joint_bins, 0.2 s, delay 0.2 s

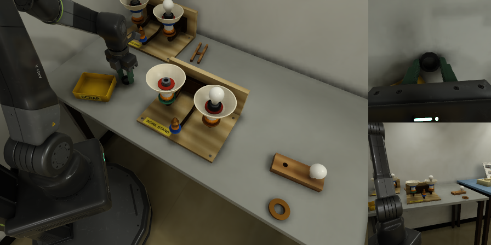R joints -58 28 103 0 49 19, 326 306 18, 0 1 -100, 63 -77 -1, 40. Torso joints 294. Camera 320 -379 661, 20 53 -83, 95 -32 2

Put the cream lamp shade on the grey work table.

128 126 127 128 131 128 118 128
